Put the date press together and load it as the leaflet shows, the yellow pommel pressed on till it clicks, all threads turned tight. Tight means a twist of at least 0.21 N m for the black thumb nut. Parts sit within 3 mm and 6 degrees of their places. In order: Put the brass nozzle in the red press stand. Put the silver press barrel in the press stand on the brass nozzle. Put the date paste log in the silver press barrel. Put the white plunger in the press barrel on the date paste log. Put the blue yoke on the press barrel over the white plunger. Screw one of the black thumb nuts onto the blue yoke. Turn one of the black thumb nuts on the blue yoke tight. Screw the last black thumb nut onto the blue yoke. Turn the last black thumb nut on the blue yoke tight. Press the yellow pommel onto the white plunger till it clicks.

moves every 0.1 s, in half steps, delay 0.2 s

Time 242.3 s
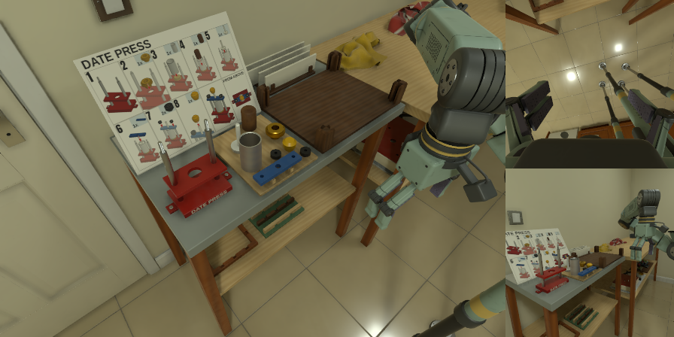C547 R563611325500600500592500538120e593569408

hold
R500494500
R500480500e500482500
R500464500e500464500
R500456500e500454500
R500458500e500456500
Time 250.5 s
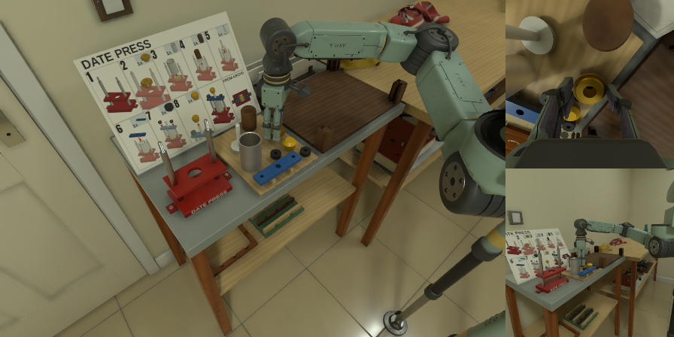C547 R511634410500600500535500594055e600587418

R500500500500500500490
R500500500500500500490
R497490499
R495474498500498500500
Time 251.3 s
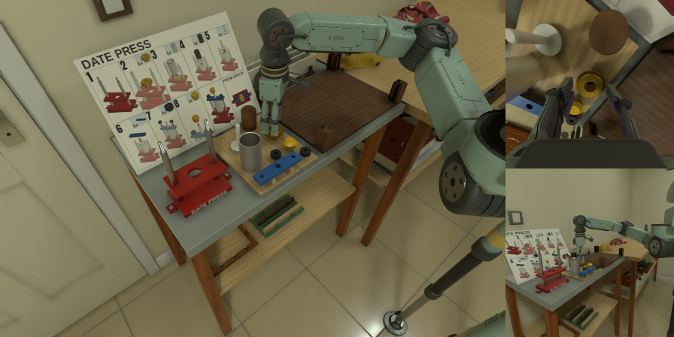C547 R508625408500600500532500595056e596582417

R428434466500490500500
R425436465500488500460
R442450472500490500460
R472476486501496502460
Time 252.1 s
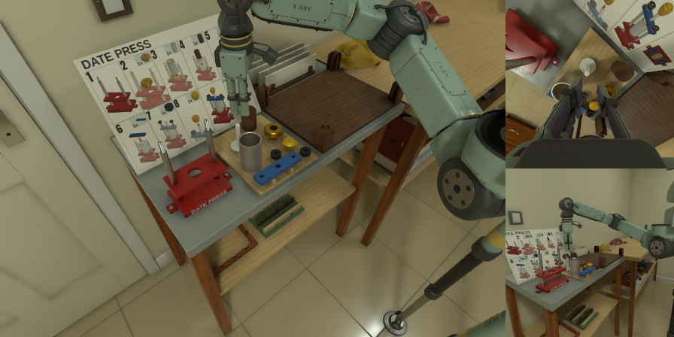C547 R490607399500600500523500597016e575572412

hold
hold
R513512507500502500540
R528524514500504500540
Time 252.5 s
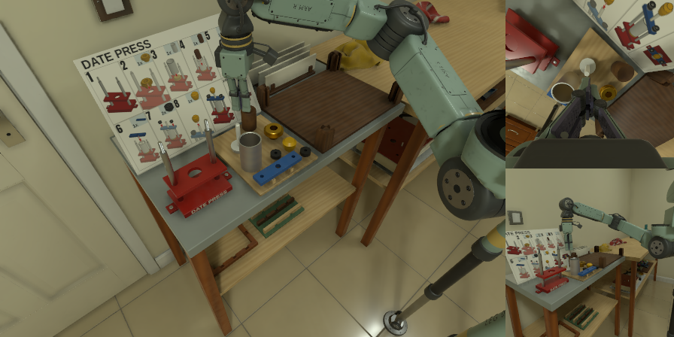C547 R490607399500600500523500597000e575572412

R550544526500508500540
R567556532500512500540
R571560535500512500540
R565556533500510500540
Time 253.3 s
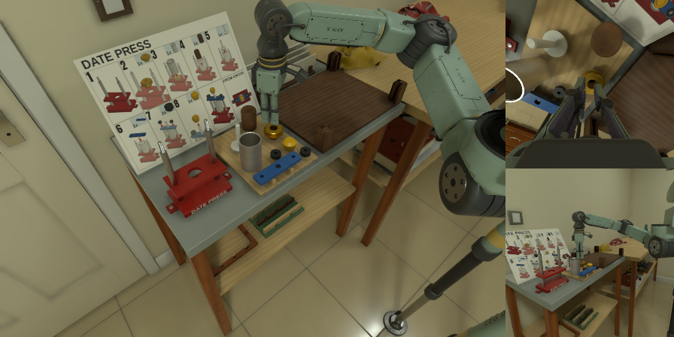C547 R509624410500600500534500594023e597582417

R500500500500500500536
R500500500
hold
hold
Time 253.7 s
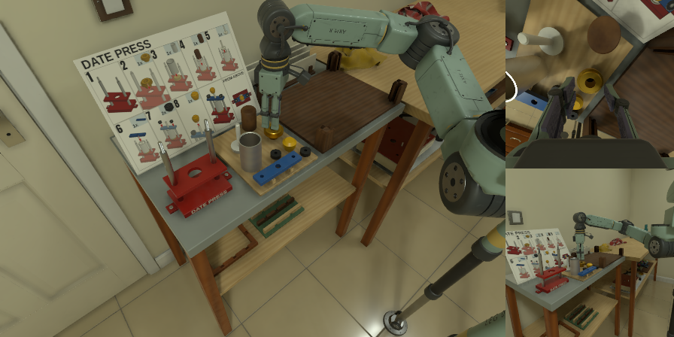C547 R510625410500600500534500594059e598583417

hold
R500512500
R500526500
R500538500
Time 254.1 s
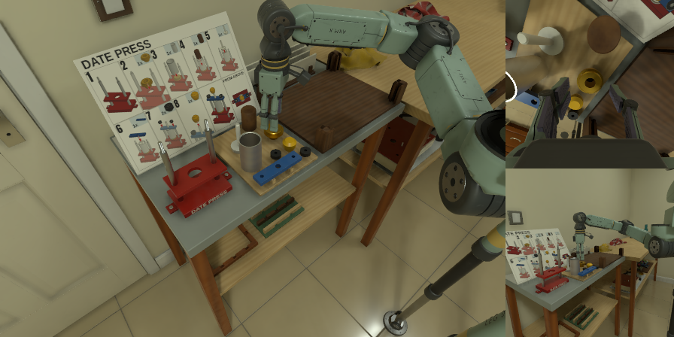C547 R510625410500600500534500594068e598583417

R501538502
R500532500
R502522499
R500510500
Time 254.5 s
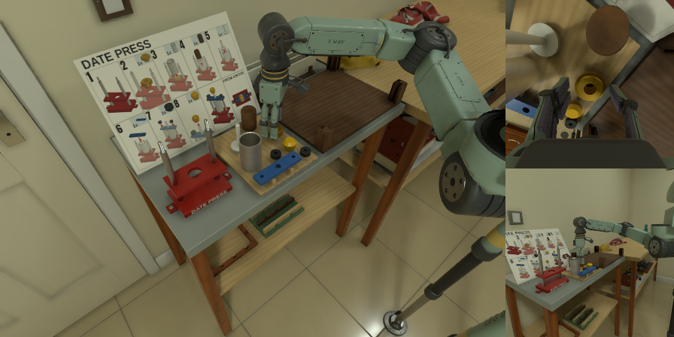C547 R510633410500600500534500594068e599587418

R500502500
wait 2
R500500500500500500460
R500500500500500500460
R500500500500500500460
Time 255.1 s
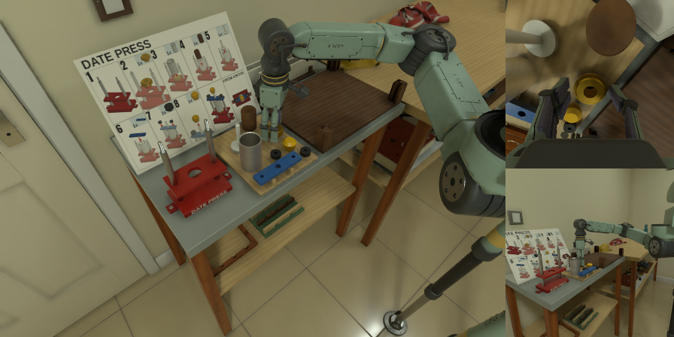C547 R510634410500600500534500594068e599588418

R500500500500500500460
R500500500500500500460
R500500500500500500490
R500500500500500500490
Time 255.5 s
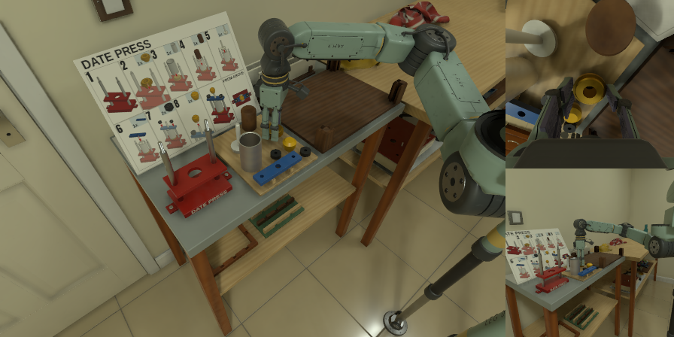C547 R510634410500600500534500594055e599588418

R500500500500500500490
hold
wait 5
R497482499
R495462498
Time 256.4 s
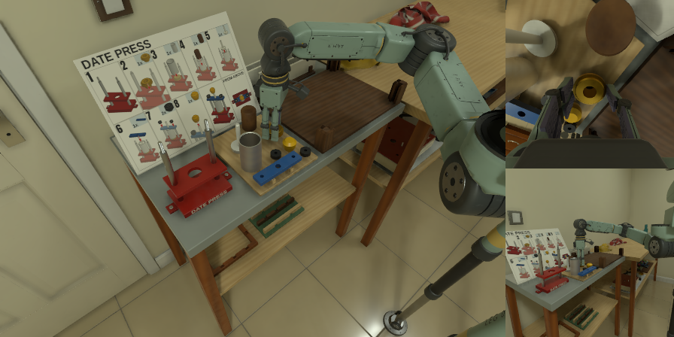C547 R510634410500600500534500594055e599588418

R482432492500496500500
R468414483500494500500
R448412475500492500500
R436424469500490500500
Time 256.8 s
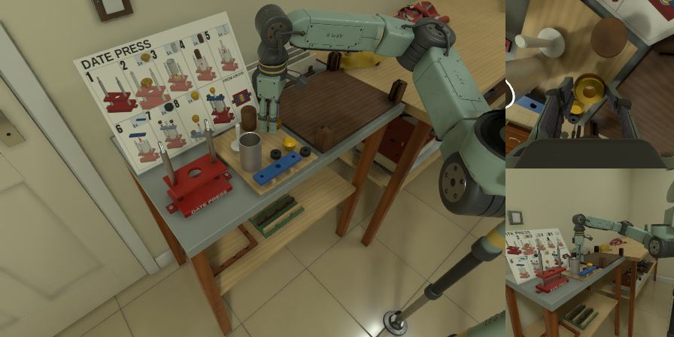C547 R506622408500600500532500595055e594581416

R428432466500488500500
R422434464500488500500
R423436462500488500500
R425438461503488501500
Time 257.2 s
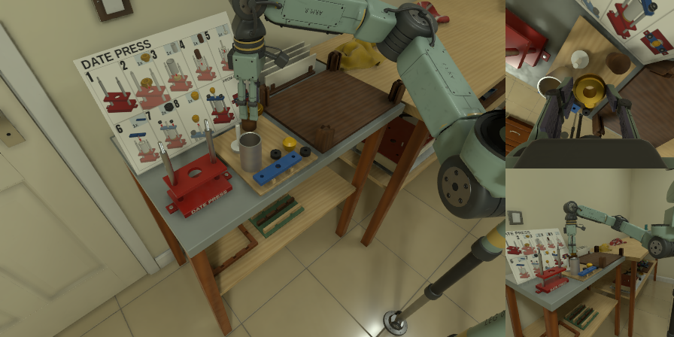C547 R492607401500600499525501597055e577573412

R426438458501488502500
R428442454501488502500
R433444443501486502500
R441450432501486502500
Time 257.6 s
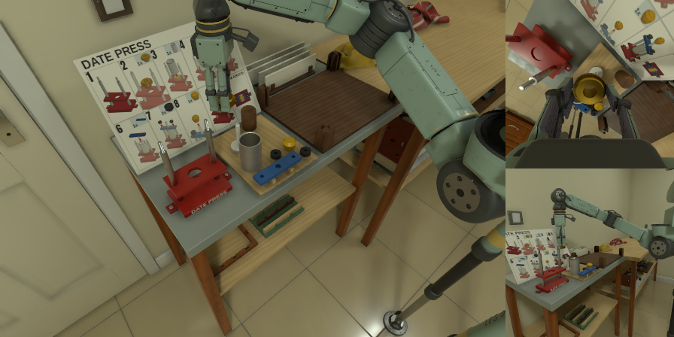C547 R476594392500600499516500599055e559566403

R452456419501486502500
R463468409500488500500
R473496408500488500500
R480528416500490500500
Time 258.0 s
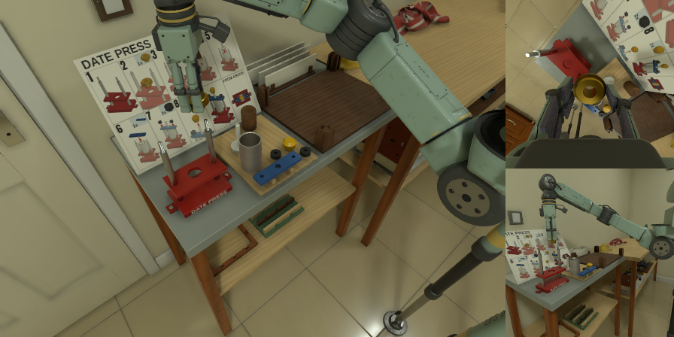C547 R465585375500600500506500600055e546561392

R487564441500492500500
R493586474
R499592494
R500584500498500501500e510536527
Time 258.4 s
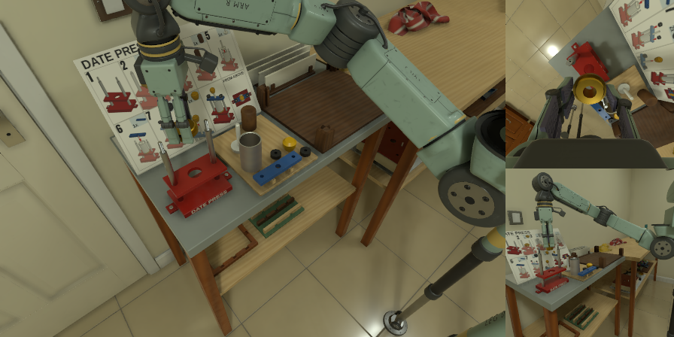C547 R462597362500600501500499600055e542566392

R502560499e508526519
R502536499e503516510
R500514500e502506504
hold
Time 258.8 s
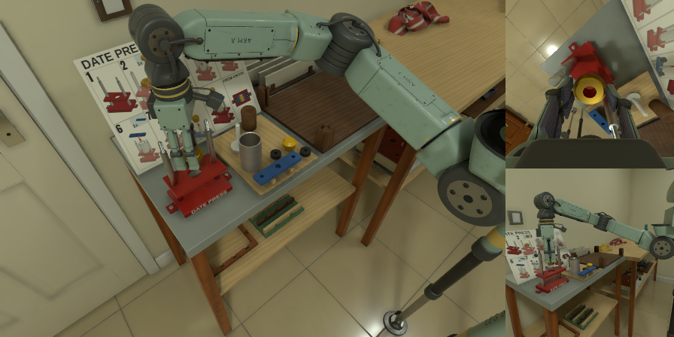C547 R463611362500600500500500600055e543572396

R500498500
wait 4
R499510503
R500524504
R500532504
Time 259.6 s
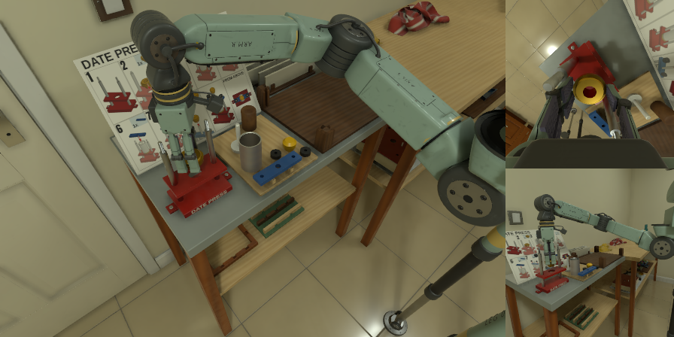C547 R462612362500600500500500600055e543573396

R500530504
R501528502
R500524500
R500518500
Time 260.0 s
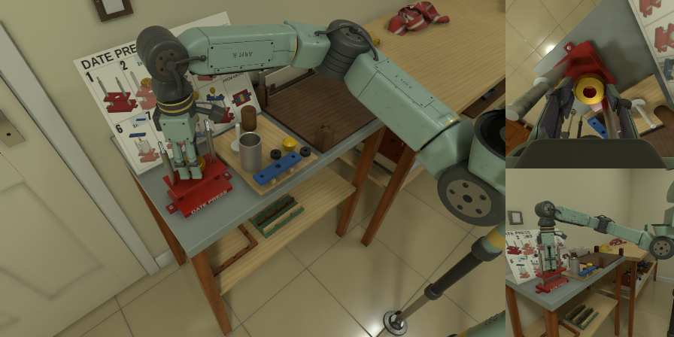C547 R462619363500600500500500600055e544576398

R500514500
R500508500
hold
hold
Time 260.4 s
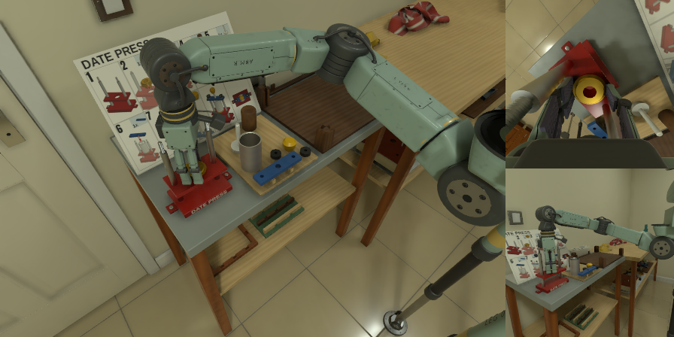C547 R462623363500600500500500600055e544578399

R500502500500500500513
hold
hold
hold
hold
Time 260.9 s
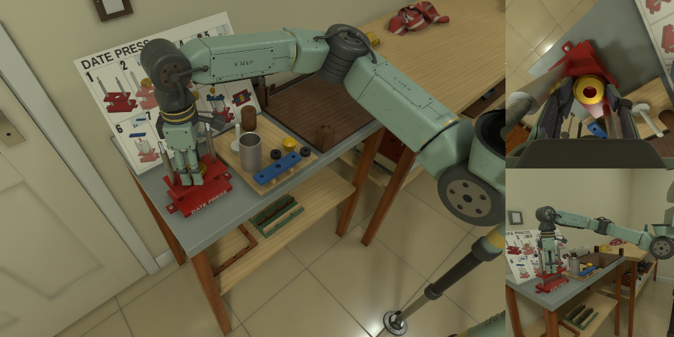C547 R462623363500600500500500600063e544578399

hold
R500488500
R500470500
R500440500
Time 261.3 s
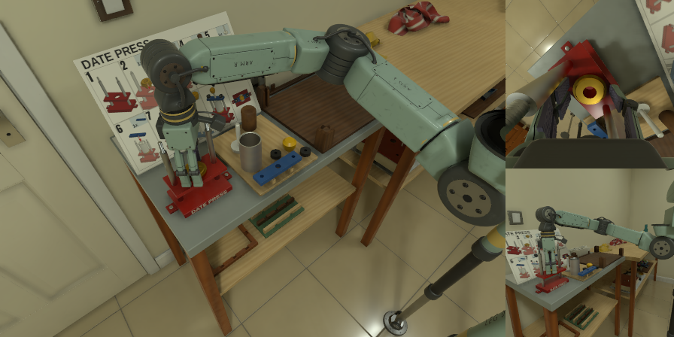C547 R462622363500600500500500600068e544578399

R500410500
R502392499
R502388499
R516398509500514500500
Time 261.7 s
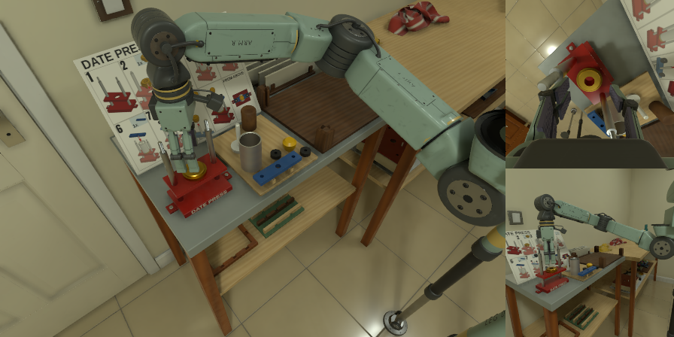C547 R462605363500600500500500600068e543570395

R541424526500538500500
R567452541500560500500
R582480552500574500500
R591496556499580498500e599476540
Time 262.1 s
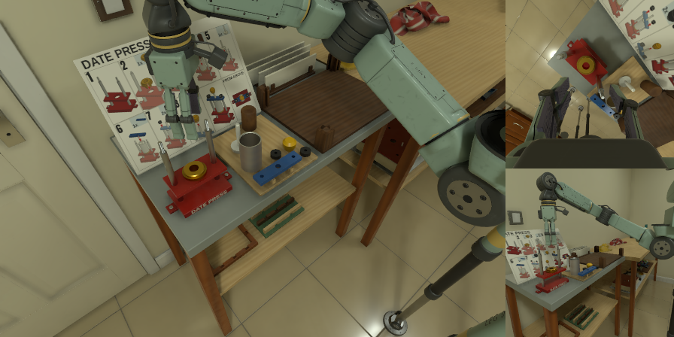C547 R470588368499600500524500597068e550561395

R591500556499582498500
R581518550499574498500
R564552539499558498500
R541580526499536498500
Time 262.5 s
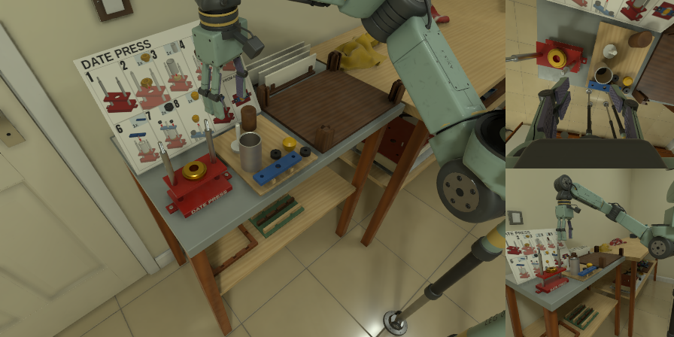C547 R489589379499600500573501568068e571557403

R517590511501516497500
R504580503
R499558498500500500500
R500532500
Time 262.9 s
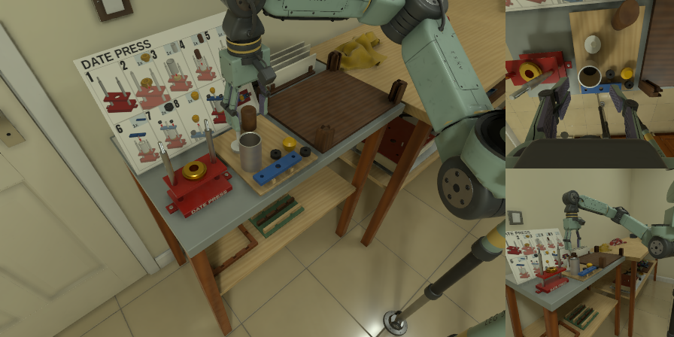C547 R494606383500600500584499555068e578563408

hold
hold
hold
hold
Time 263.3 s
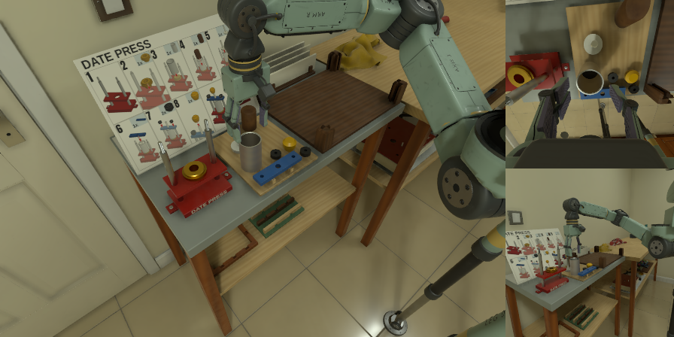C547 R494610383500600500584500555068e579565409

hold
R500512500
R500526500
R500540500
R501550502
R501550502e504516507
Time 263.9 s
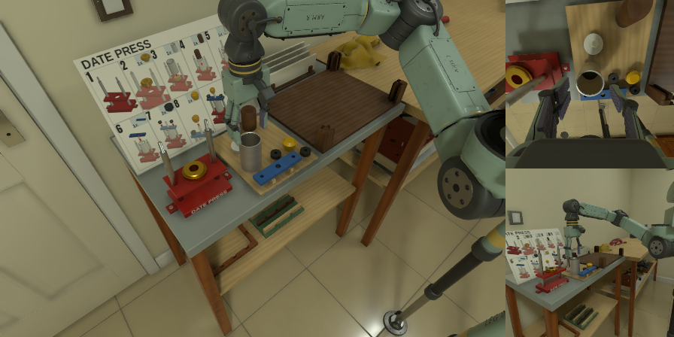C547 R494614383500600500584500555068e579567410

R500544500
R500530500
R500520500
R500508500
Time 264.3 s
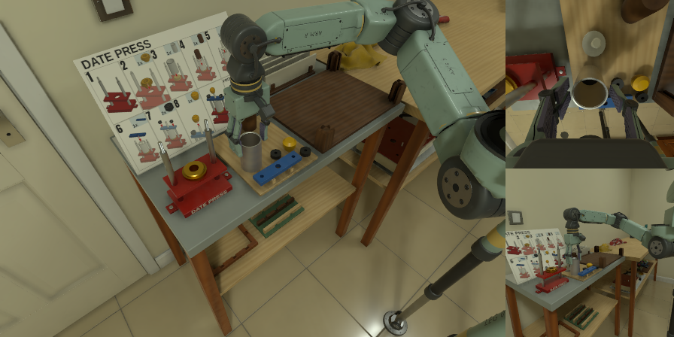C547 R494623383500600500584500555068e579570412

hold
R500500500
hold
R500500500500500500460
R500500500500500500460
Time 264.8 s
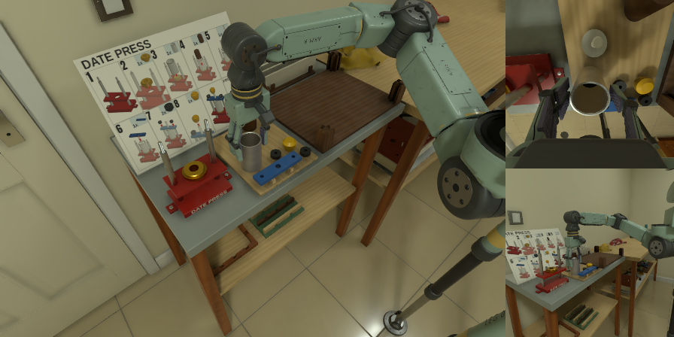C547 R494625383500600500584500555068e579571412

R500500500500500500460
R500500500500500500460
R500500500500500500460
R500500500500500500490
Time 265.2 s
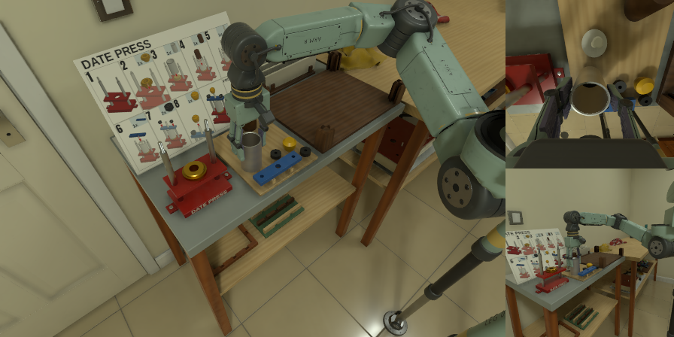C547 R494625383500600500584500555055e579571412

R500500500500500500490
R500500500500500500490
R500498500
R500482500
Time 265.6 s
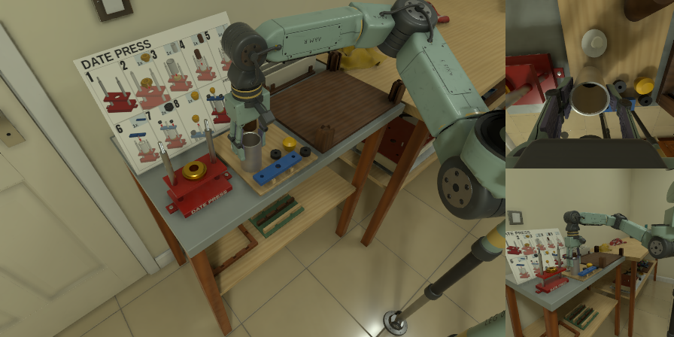C547 R494625383500600500584500555055e579571412

R500460500
R499430498
R496408493500504500500
R491396482500514500500
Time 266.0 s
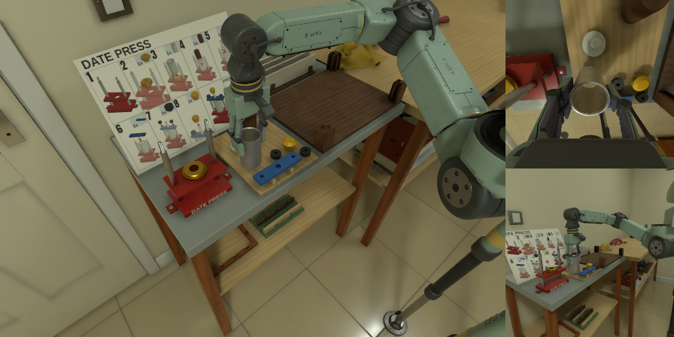C547 R494618383500600500584500555055e579568411

R483402468500522500500e468460474
R475412452500532500500e454468473
R469418442500542500500e447464465
R464424433500548500500e438470460
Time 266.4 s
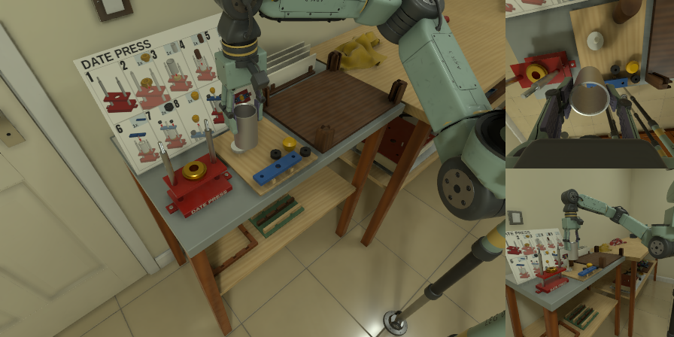C547 R491597376500600500591500541055e573559405

R460430433500552500500e434474456
R446434441500556500500e424480450
R434438456500560500500e423476441
R418456482500558500500
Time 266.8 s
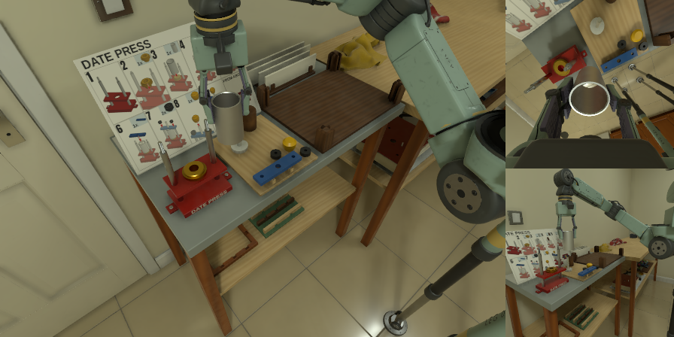C547 R482581363500600500600500505055e559553396

R412480506501554502500
R427528516501542502500
R449570516501526502500
R474592511501512502500
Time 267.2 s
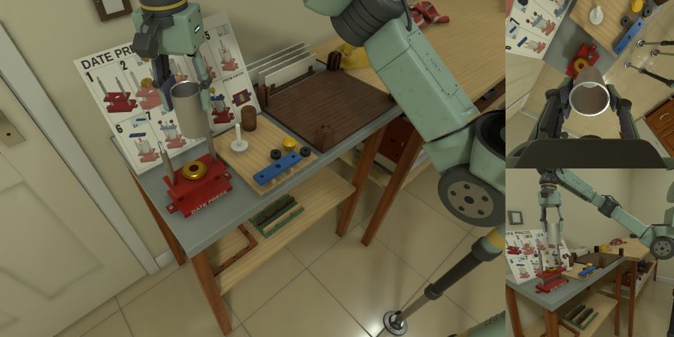C547 R465577361501600500594499467055e545551384

R492586506501504502500
R501566502
R503540501
R501516502
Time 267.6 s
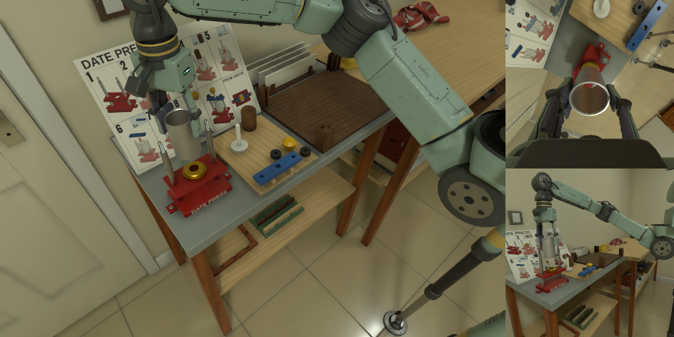C547 R462595363500600500592500462055e545558389

R500504500
hold
hold
hold
hold
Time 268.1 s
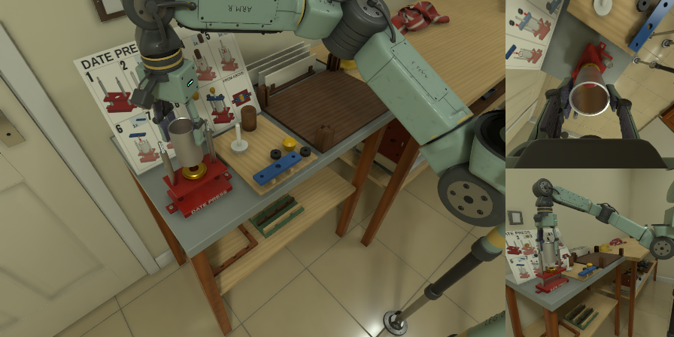C547 R462597363500600500592500462055e545559390

hold
R500514500
R502530499
R503540501
R501538502
R500528500
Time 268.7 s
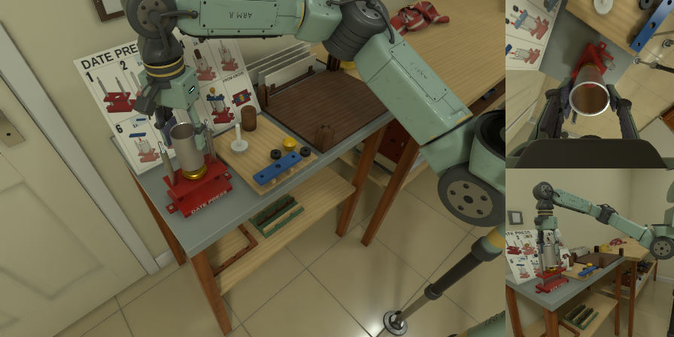C547 R462602363500600500592500462055e545561392

R500520500
R500510500
hold
hold
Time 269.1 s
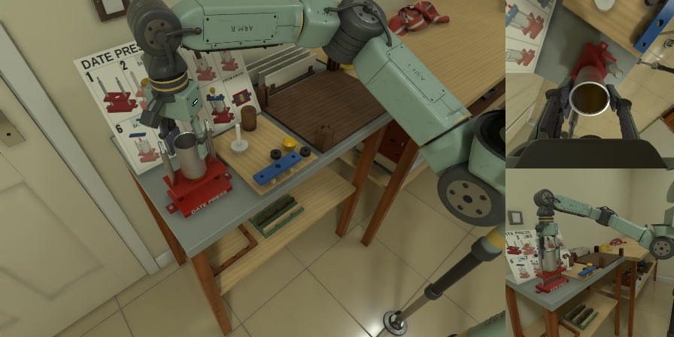C547 R462607363500600500592500462055e546563393

R500502500500500500513
hold
hold
hold
hold
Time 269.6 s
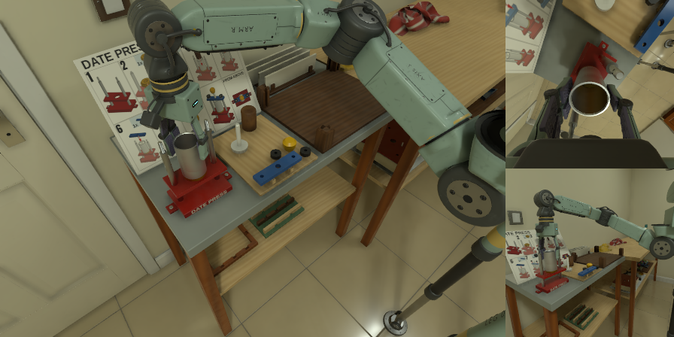C547 R462607363500600500592500462064e546563393

hold
R500490500
R500472500
R504448503
R512424510
